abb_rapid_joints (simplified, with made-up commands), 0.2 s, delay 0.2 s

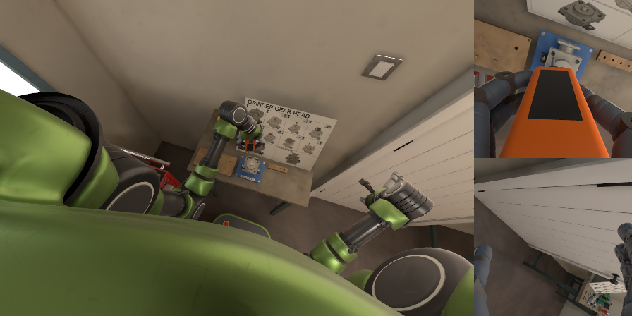R joints 31 -10 130 0 -110 0, 437 -432 242, 66 -39 -64, 55 -33 77, 126, tips 0 -75 146, 12 74 147, -12 74 147. L joints -9 1 118 36 -98 126, 458 96 212, 0 1 -100, 26 -96 -1, 35, tips 0 27 143, 12 -26 145, -12 -25 146. Torso joints 755. Base. Head 20 66. Camera 90 21 918, 38 14 -91, 34 -94 0
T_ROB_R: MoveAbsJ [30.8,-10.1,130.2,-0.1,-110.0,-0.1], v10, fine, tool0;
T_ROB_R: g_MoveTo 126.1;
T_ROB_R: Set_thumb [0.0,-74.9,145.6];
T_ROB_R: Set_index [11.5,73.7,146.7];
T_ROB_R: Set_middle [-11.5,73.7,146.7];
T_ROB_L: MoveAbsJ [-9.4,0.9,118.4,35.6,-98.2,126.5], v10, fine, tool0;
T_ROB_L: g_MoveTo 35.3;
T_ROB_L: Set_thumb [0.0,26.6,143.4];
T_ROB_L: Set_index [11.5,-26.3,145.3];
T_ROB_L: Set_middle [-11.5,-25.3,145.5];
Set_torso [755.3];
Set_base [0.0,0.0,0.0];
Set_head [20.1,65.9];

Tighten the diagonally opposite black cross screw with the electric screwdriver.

T_ROB_R: MoveAbsJ [30.8,-10.2,130.2,-0.1,-109.9,-0.1], v10, fine, tool0;
T_ROB_R: Set_index [11.5,73.6,146.8];
T_ROB_R: Set_middle [-11.5,73.6,146.8];
T_ROB_L: MoveAbsJ [-9.0,0.9,117.8,35.5,-97.9,125.7], v20, fine, tool0;
T_ROB_L: g_MoveTo 20.4;
T_ROB_L: Set_thumb [0.0,-5.3,128.5];
T_ROB_L: Set_index [11.5,-0.8,136.1];
T_ROB_L: Set_middle [-11.5,0.7,136.3];
